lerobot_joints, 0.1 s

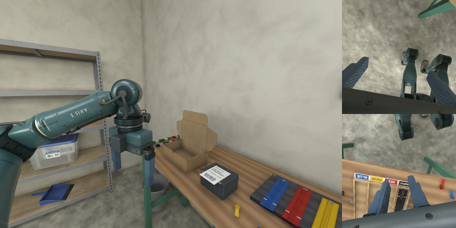R joints 147 58 -113 127 -52 95 -116, 298 -220 1005, 0 0 -100, 0 100 0, 34. L joints 129 70 -93 119 -61 112 55, 321 301 1019, -1 1 -100, 0 -100 -1, 110. Torso joints 253. Base. Head 31 11. Camera 109 49 1237, 84 51 -19, 52 -85 0
{"right_j1.pos": 147.1, "right_j2.pos": 57.8, "right_j3.pos": -113.4, "right_j4.pos": 126.7, "right_j5.pos": -51.6, "right_j6.pos": 94.9, "right_j7.pos": -115.7, "right_grip.pos": 31, "left_j1.pos": 129.0, "left_j2.pos": 69.7, "left_j3.pos": -93.4, "left_j4.pos": 118.9, "left_j5.pos": -60.7, "left_j6.pos": 112.4, "left_j7.pos": 54.7, "left_grip.pos": 100, "t1.pos": 253.3, "forward.pos": 0.0, "left.pos": 0.0, "turn_left.pos": 0.0, "pan.pos": 31.5, "tilt.pos": 10.9}

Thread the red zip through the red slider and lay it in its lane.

{"right_j1.pos": 147.1, "right_j2.pos": 57.8, "right_j3.pos": -113.5, "right_j4.pos": 126.6, "right_j5.pos": -51.6, "right_j6.pos": 94.9, "right_j7.pos": -115.7, "right_grip.pos": 31, "left_j1.pos": 129.0, "left_j2.pos": 69.6, "left_j3.pos": -93.4, "left_j4.pos": 118.9, "left_j5.pos": -60.7, "left_j6.pos": 112.3, "left_j7.pos": 54.8, "left_grip.pos": 100, "t1.pos": 253.3, "forward.pos": 44.4, "left.pos": 29.8, "turn_left.pos": -6.0, "pan.pos": 31.5, "tilt.pos": 10.9}
